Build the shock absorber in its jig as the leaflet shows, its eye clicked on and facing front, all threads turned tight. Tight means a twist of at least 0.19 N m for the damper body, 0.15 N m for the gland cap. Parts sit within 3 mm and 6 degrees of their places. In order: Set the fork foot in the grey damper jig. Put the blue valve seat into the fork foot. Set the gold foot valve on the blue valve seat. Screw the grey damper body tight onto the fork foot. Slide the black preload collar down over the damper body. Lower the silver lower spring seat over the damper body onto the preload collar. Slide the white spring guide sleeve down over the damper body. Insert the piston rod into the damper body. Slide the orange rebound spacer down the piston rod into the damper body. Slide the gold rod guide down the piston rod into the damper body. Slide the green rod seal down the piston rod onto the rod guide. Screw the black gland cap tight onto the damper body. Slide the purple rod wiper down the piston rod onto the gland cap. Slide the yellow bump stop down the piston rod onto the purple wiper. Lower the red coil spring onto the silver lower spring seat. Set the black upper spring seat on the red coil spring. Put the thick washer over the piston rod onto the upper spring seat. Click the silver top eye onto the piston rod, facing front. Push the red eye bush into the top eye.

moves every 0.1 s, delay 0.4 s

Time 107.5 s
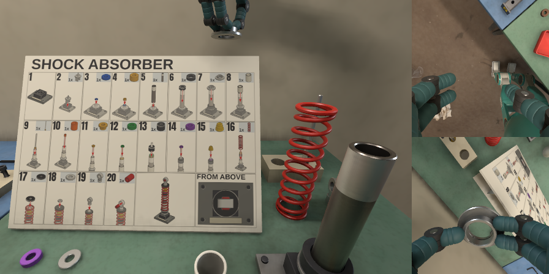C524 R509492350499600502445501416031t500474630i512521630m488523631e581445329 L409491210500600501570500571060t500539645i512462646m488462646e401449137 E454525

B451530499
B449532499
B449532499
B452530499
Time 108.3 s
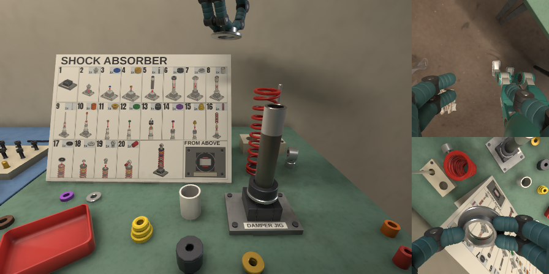C524 R509492350499600502445501416031t500474630i512521630m488523631e581445329 L409491210500600500570500571060t500539645i512462646m488462646e401449137 E454525

hold
hold
hold
hold
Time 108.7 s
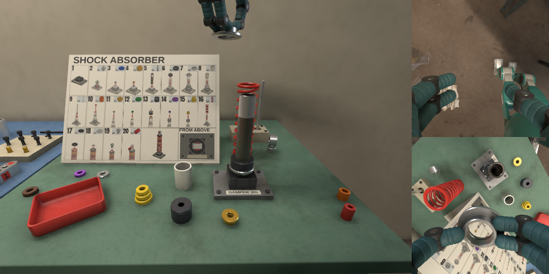C524 R509492350499600502445501416031t500474630i512521630m488523631e581445330 L409491210500600501570500571060t500539645i512462646m488462646e400449137 E454525

hold
hold
hold
R500501500
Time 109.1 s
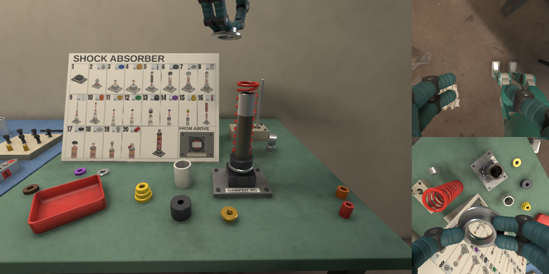C524 R509492350499600502445501416031t500474630i512521630m488523631e581445329 L409491210500600500570500571060t500539645i512462646m488462646e401449136 E454525

R500505497500498500500
R499511493500495500500
R499522487499491499500
R498531482499487499500
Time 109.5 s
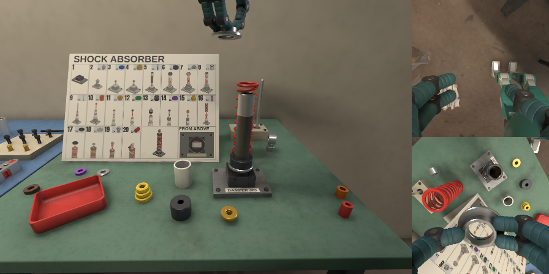C524 R509492350499600502445501416031t500474630i512521630m488523631e581445329 L409491210500600501570500571060t500539645i512462646m488462646e401449137 E454525

R498535480499485499500
R498534481499486500500
R498526488499491500500
R499517495
